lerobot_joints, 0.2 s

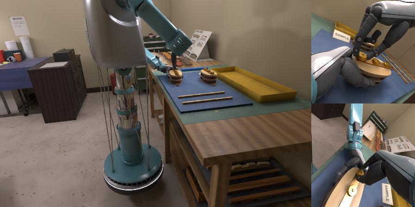R joints 39 32 -69 108 49 -55 -5, 351 -28 953, 0 0 -100, 33 94 0, 9, tips 14 30 124, 15 64 126, 6 44 64. L joints 29 25 -83 75 20 15 96, 340 -61 901, -25 -92 -31, -97 24 6, 71, tips 16 -3 124, 22 -91 125, 5 -87 124. Torso joints 467. Base. Camera -218 -1164 1266, 32 85 -41, 93 -37 -5
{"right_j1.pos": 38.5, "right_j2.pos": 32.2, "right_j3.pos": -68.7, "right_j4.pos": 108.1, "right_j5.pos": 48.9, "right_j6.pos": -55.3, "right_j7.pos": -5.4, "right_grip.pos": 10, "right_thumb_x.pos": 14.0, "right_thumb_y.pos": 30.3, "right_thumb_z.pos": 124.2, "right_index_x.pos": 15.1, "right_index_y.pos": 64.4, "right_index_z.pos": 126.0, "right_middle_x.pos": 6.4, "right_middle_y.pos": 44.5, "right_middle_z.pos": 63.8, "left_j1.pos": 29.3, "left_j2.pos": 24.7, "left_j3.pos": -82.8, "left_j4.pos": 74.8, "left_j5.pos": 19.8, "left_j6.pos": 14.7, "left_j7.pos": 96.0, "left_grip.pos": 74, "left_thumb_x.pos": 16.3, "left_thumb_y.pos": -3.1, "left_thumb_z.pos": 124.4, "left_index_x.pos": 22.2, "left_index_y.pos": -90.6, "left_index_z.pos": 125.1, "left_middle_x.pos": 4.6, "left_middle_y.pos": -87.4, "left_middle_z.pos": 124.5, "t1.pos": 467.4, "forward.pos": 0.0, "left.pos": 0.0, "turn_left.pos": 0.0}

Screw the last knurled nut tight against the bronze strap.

{"right_j1.pos": 27.5, "right_j2.pos": 28.3, "right_j3.pos": -63.2, "right_j4.pos": 115.3, "right_j5.pos": 19.7, "right_j6.pos": -66.6, "right_j7.pos": 27.1, "right_grip.pos": 0, "right_thumb_x.pos": 16.3, "right_thumb_y.pos": 39.8, "right_thumb_z.pos": 121.4, "right_index_x.pos": 16.9, "right_index_y.pos": 51.5, "right_index_z.pos": 122.5, "right_middle_x.pos": 6.4, "right_middle_y.pos": 44.7, "right_middle_z.pos": 63.5, "left_j1.pos": 29.7, "left_j2.pos": 24.7, "left_j3.pos": -83.2, "left_j4.pos": 74.9, "left_j5.pos": 20.1, "left_j6.pos": 14.3, "left_j7.pos": 96.7, "left_grip.pos": 58, "left_thumb_x.pos": 20.3, "left_thumb_y.pos": -16.1, "left_thumb_z.pos": 124.4, "left_index_x.pos": 20.9, "left_index_y.pos": -79.3, "left_index_z.pos": 125.3, "left_middle_x.pos": 2.7, "left_middle_y.pos": -86.4, "left_middle_z.pos": 124.5, "t1.pos": 467.3, "forward.pos": 0.0, "left.pos": 0.0, "turn_left.pos": 0.0}
